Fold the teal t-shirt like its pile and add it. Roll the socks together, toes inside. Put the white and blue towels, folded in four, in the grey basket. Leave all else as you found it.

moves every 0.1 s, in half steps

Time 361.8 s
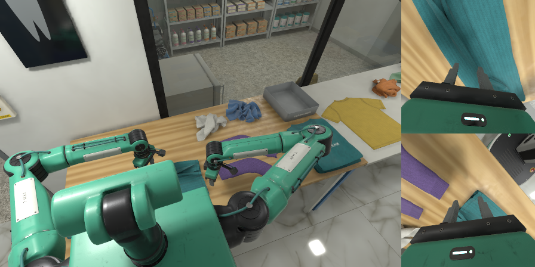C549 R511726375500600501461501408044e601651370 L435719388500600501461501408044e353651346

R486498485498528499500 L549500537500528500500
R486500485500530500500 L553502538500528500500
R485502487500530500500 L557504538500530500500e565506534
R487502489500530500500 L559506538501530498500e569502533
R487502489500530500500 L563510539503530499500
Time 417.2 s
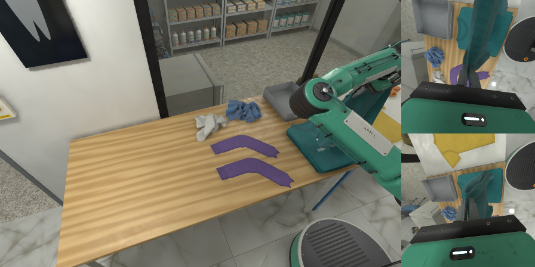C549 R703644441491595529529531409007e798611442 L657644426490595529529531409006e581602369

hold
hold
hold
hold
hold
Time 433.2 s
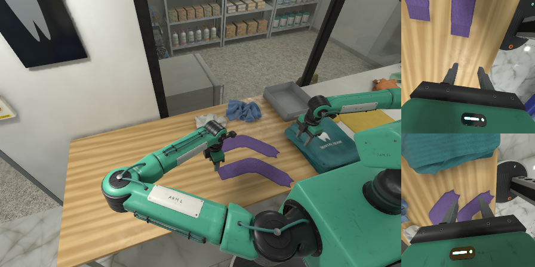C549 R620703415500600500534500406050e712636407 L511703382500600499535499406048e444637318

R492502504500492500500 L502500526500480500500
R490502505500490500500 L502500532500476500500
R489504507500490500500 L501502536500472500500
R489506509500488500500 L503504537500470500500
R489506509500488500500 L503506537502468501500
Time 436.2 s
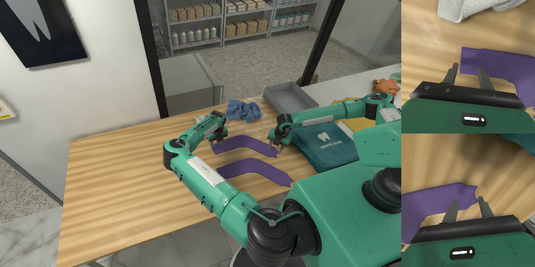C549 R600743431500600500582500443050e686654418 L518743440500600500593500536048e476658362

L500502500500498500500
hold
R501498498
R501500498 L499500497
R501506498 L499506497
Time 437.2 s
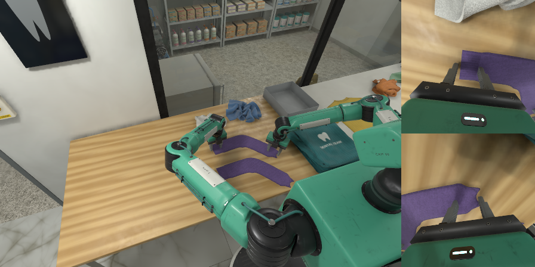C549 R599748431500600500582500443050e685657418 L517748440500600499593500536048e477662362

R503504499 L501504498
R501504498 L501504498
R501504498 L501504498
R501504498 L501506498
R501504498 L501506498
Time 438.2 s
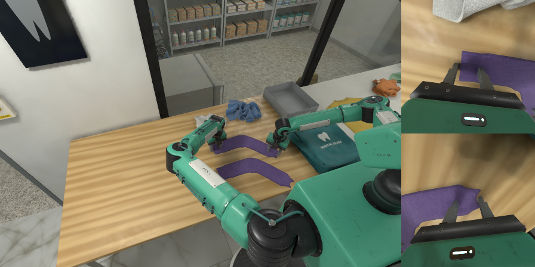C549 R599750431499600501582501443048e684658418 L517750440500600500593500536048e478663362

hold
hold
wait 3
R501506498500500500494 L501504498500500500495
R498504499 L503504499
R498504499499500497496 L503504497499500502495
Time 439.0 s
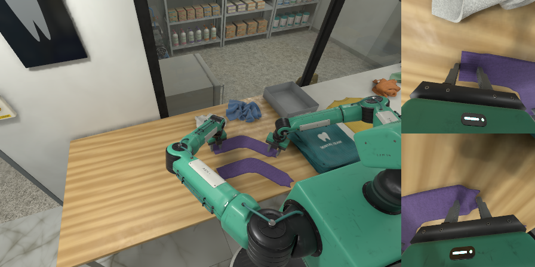C549 R599750431499600501582501443042e685659418 L517750440501600500593499536043e478663362

R497506501 L505504497
R497504501498500499495 L504504499499500502494
R497504501 L504504499
R497504501501500498495 L504504499499500502496
R497506501 L504506499
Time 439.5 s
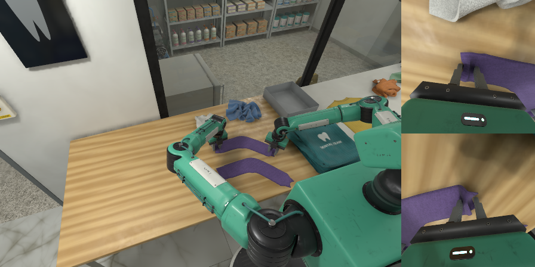C549 R598750432499600500582501443028e683659419 L518750441500600500593500536028e479663362

R497506501500500500496 L505504497498500499495
R497504501 L505504497
R498504499498500499495 L504506499500500500496
R496506501 L504506499
R496504501501500498496 L504504499499500502495
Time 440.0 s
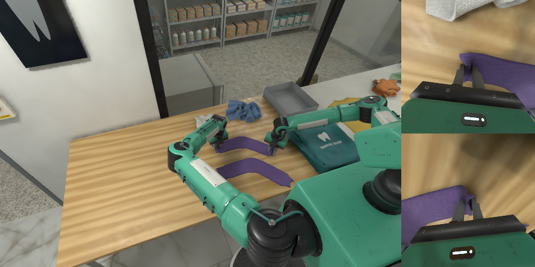C549 R597750433499600500582501443018e682659419 L519750441500600500593499536018e479663363

L506504500
R498506499498500499496 L504506499500500500496
R497504501 L505504497
R497504501500500500497 L505504497500500500497
R496506501 L506504500
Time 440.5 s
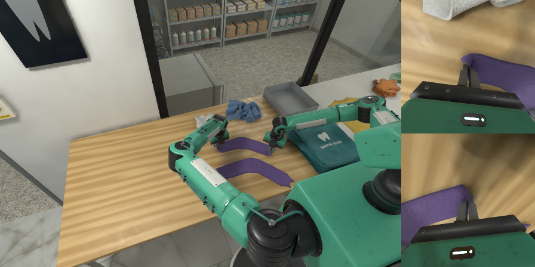C549 R596750434499600500582500443005e681659419 L520750442500600500593500537004e480663363

R497504501500500500495 L504506499
R497504501 L506504500
R497506501
hold
R499504497
hold
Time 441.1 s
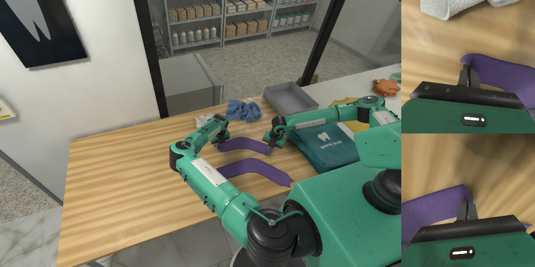C549 R595750434499600500582501443004e681659419 L521750442500600500593500536004e481664364

hold
L501506498
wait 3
R501496498 L501498496
R501486498 L501488496
R501474496 L503474497
R502464492501500498500 L504462493
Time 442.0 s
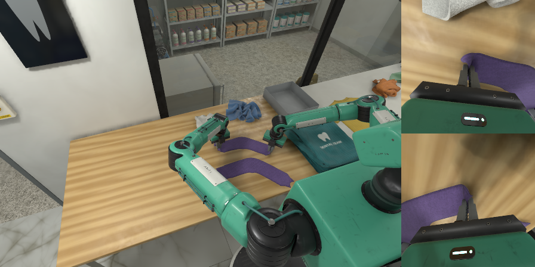C549 R595748434499600500582500443004e682658419 L521749442500600500593500536004e480662364

R503456490 L504456489
R502454486 L502454486
R504458482 L503456484
R503460478 L504460480498500499500e490478497
R503462471498502499500 L502462473e484474491
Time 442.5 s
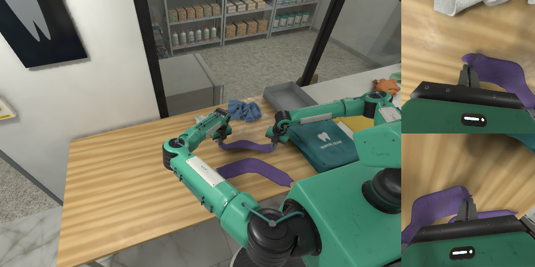C549 R596736430500600500582500443004e684652419 L522736438500600500593500536004e475656361

R503464463 L503462465500502500500
R504468455 L504466459
R505474451500502500500 L506474456
R508484454 L508484456500502500500
R513492454 L511492459
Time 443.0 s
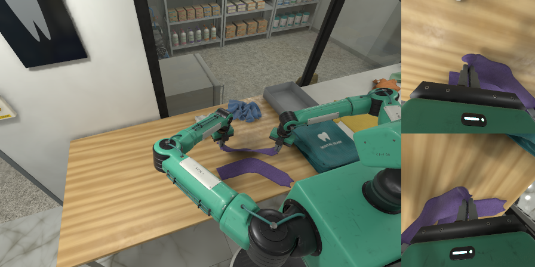C549 R597729420500600500581500442004e688649419 L523729429500600500593500536004e469651356

R513496452501502498500 L513496458498502499500
R514498450e504496499 L516498457498502499500
R516500449500502500500 L514500454500502500500
R516500449 L514502454500502500500
R516502449498502499500 L516502457e492500491
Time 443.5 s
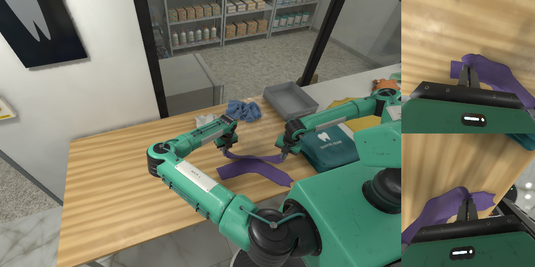C549 R601729406500600500580500440004e690649418 L528729416500600500594500533004e465651352

R514502454498504499500 L515502461500502500500e494494494
R508508461 L511506464e495502494
R505514466 L506512466
R501522471 L500524473
R498528479 L496530478
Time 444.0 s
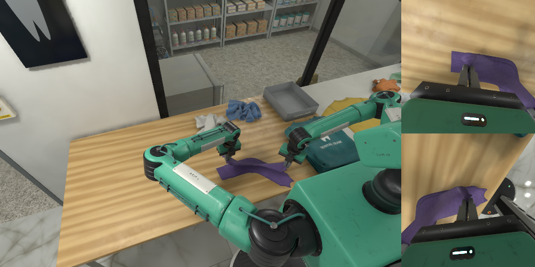C549 R603732396501600499579499439004e690652417 L530732407500600500595500532004e462652349

R497526484 L497526484
R497520489 L497518489
R499510496 L500508494
R501502498
L501498498
hold
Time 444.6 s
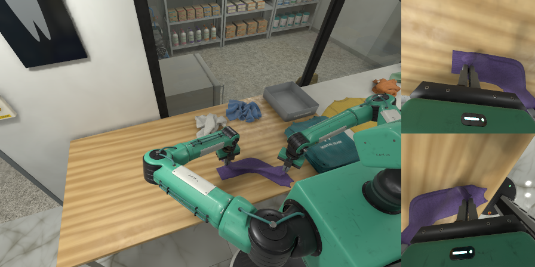C549 R603737394501600499579499439004e689655417 L529737405500600500595500532004e461655347

hold
R499502496 L501502498
R499506496502500501500 L499506496
R500510494 L500510494499502502500
R501514492 L499514491
R501518492 L499518491
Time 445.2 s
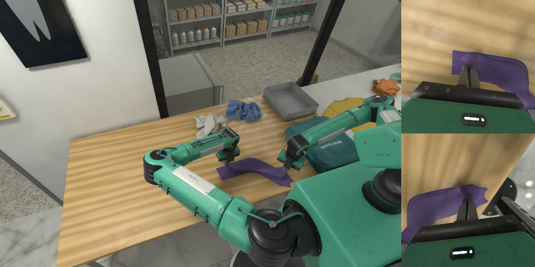C549 R603739393500600500579500439004e688657417 L529739404500600500595501532004e462656347

R499520489 L499520489
R499522489e491510501 L499520489
R499522489 L499520489
R499518489 L499518491
R501514492 L499516491
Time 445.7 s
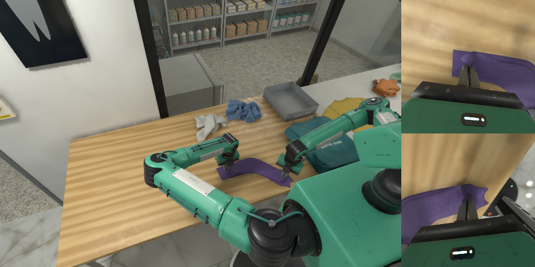C549 R602745391500600500579500439004e686661417 L528745402500600499595501532004e461659346

R500510494 L500510494
R500508494 L499506496
Le501496503
L501500498
hold
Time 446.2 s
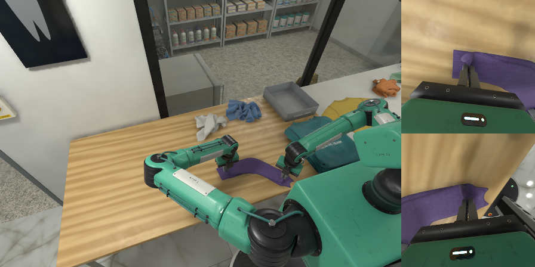C549 R602747390500600500579500439004e686662417 L528747401500600499595501532004e461659346

L501500498
hold
hold
R503498497502500501510 L497498497500500500505
R508498494502500501515 L493496496500500500514
R509498492 L493496496
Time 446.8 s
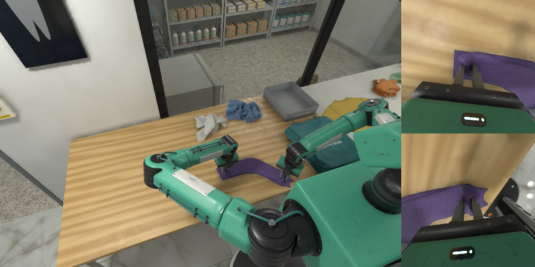C549 R603747389500600501579501439019e686662417 L527747401500600499595501532018e461659346

R509496492500500500508 L493496496502500501509
R509496492 L491496495
R507496492500500500510 L491496495500500500509
R507498492 L493496496
R508498494 L493496496
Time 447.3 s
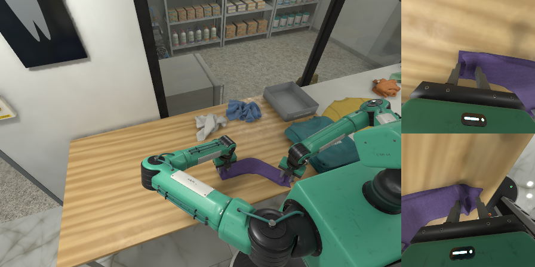C549 R605747387500600501579500439037e688662417 L525747400500600500595500532036e459659344

hold
L499498497
R501498498
hold
R501496498 L501498498
R501488498 L499488497
R501478496500500500505 L497476497500500500505
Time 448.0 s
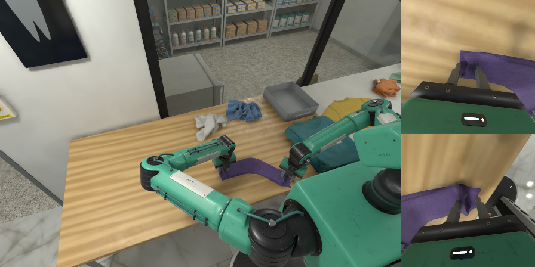C549 R605745387500600501579500439037e689661416 L524746400500600500595501532036e459658343

R504466495 L495462496
R506456494500500500504 L495454496500502500504
R508448496500502500500 L497452497500504500500
R509446499 L499452497500506500500e497472501
R512446502500504500500 L501456496500510500500
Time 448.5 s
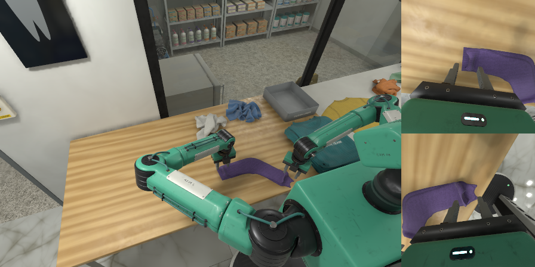C549 R607734387500600501579500438046e692655417 L523734399500600500596500529045e456652341

R516448503500508500500e522464496 L504460495500514500500
R522450505500508500500 L507464492500516500500
R527452507500508500500 L509466490500516500500
R533452508500508500500 L510466488500516500500
R537452510500508500503 L513468485500518500503
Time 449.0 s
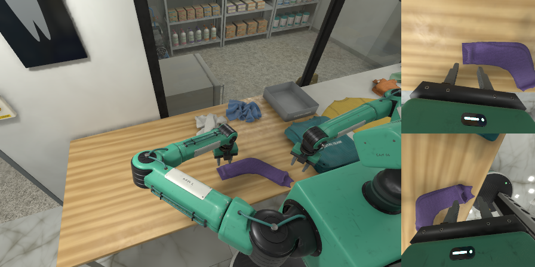C549 R612721388500600501575501433046e701646413 L524725398500600500599500517045e455647340

R540456513500508500500 L516470484500518500500
R544458514498508499500 L518472483500516500500
R550458516498508499500 L521474479500516500500
R555460517500508500500 L524476478500516500500
R559462521500508500500e564480449 L526480477500516500500
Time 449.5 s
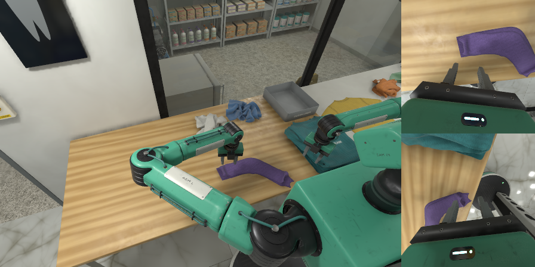C549 R626708393499600500569500427049e718640403 L530717393500600500600500499048e456644341

R562466522501508498500e563482447 L529482476500518500500
R566470523501508498500e563490440 L531484474500516500500
R567472526500508500500e563496434 L534486473500516500500e509488518
R564476524500508500500 L531490476500514500500
R557480520500506500500 L528494479500512500500
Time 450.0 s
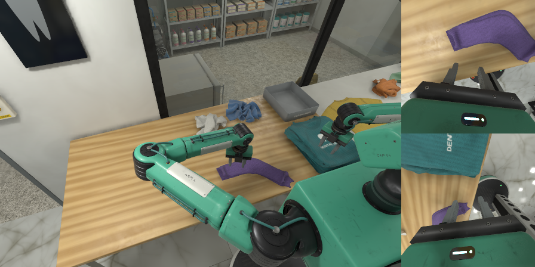C549 R644700400499600500563500422049e736637386 L538714386499600500599501484048e458641344

R543486516500504500500 L522498482501510498500
R530490512 L515498486501506498500
R513496504501502498500
R502498501 L501500496
hold
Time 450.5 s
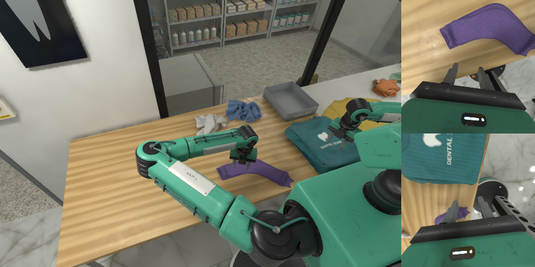C549 R652699403500600500561500421049e741638379 L542713384500600500598500479048e459642346

R499498497
hold
hold
hold
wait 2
L516498501500504500503
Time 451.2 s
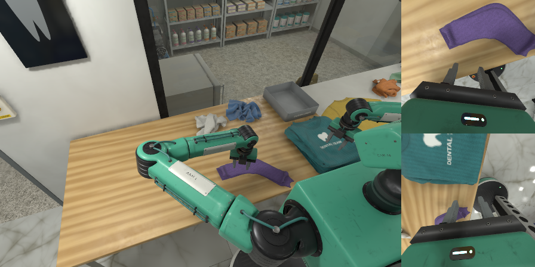C549 R651698403500600500561500421049e741638379 L542714384500600500598500479048e459642346

L537498503500506500504
L558500508500508500500
L574502511500510500500
R499498497 L587504511500514500500
L595506511500516500504e582504572
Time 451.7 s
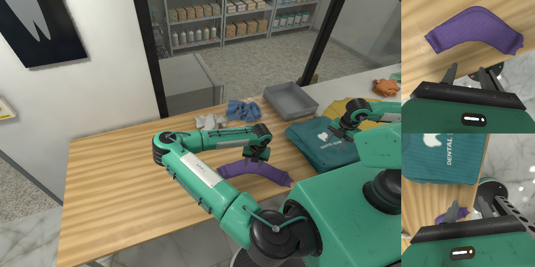C549 R651698403500600500561500421049e741638379 L559714387500600500595500470052e472644360

L595508511500516500500
L591508510500516500503
L582512505501516498500
L577516503501516498500
L569518501501516498500
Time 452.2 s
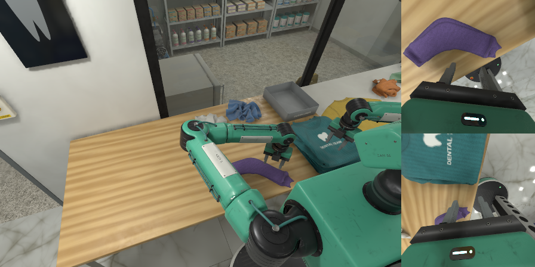C549 R651698403500600500561500421049e741639379 L581717389500600499590500457059e494647374

L561518498502516501504
L554520496502516501500
L548522494501516498500e545510516
L540526492501514498500e540514513
L533528489501514498500
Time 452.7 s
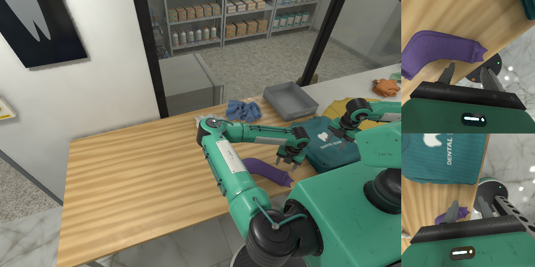C549 R651698403500600500561500421049e741638379 L598724389500600500582500443063e508651380

L525542487
L521554486500502500503
L517560485
L512558487
L507546490
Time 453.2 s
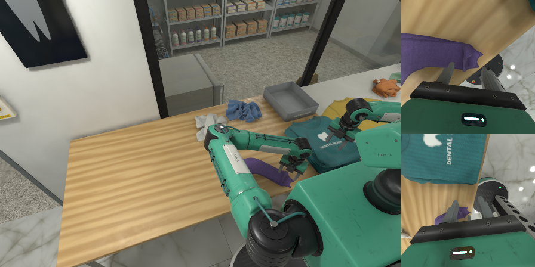C549 R651698403500600500561500421049e741638379 L604737387499600499580500440066e515661381

L503532490
L500516494
hold
hold
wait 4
L497498497
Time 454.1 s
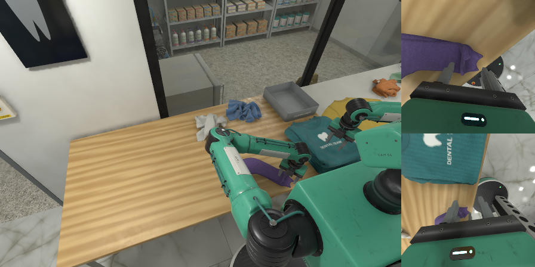C549 R651698403500600500561500421049e741638379 L604744385500600500580500440066e515664380

hold
hold
hold
L498502499502500501500
L496506499
L497506497501500503500
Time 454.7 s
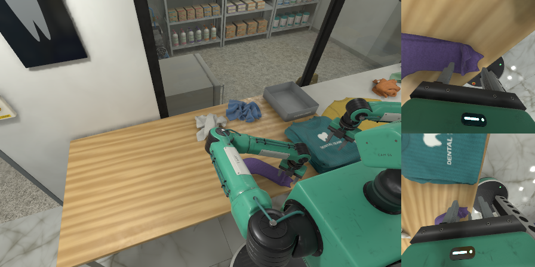C549 R651698403500600500561500421049e741638379 L604744385499600500580501440066e515664380

L496506499503500503500e508496502
L496506499e508496502
L496506499502500501500
L497506497501500503500
L497506497503500503500
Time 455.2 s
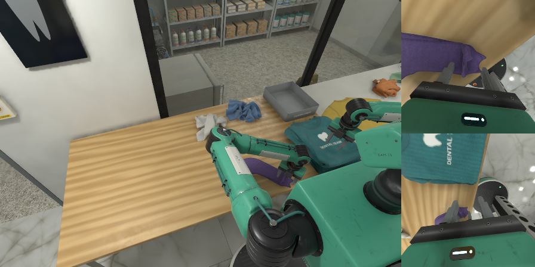C549 R651698403500600500561500421049e741638379 L603746386497600502580503440066e516664381

hold
hold
hold
L499500497
L498504499
L498506499
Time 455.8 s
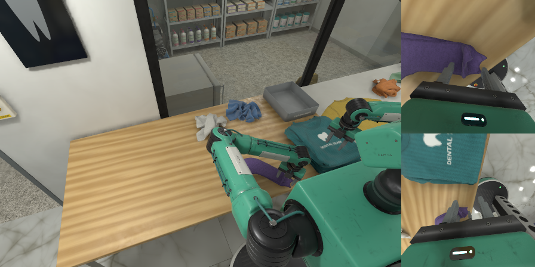C549 R651698403500600500561500421049e741638379 L603748386496600503580505440066e517664381

L499508497
L499508497
L501506498
L501504498
L499504497
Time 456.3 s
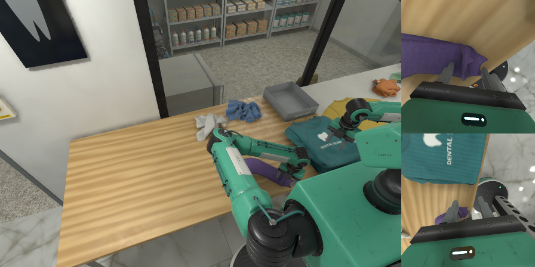C549 R651698403500600500561500421049e741638379 L603750386496600503580505440066e517665380

hold
L499504497
L499504497
L499504497
hold
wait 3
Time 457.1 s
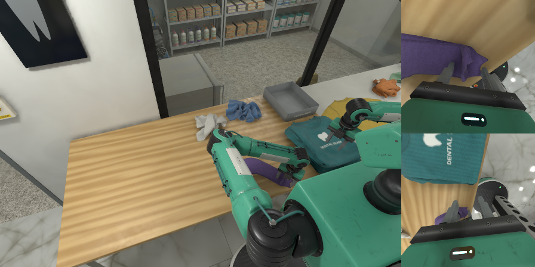C549 R651698403500600500561500421049e741638379 L603750386496600503580505440066e517666380

L498504499500500500494
L496504501
L494502500500500500489
L494502500
L494504500500500500495
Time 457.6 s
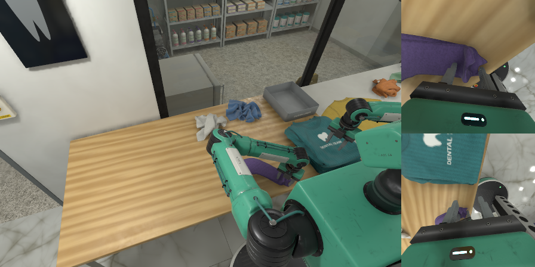C549 R651698403500600500561500421049e741638379 L602750386496600503580505440054e517666380

L493504502
L494502500501500498494
R499498497 L493502502
L494504500498500499495
L493504502
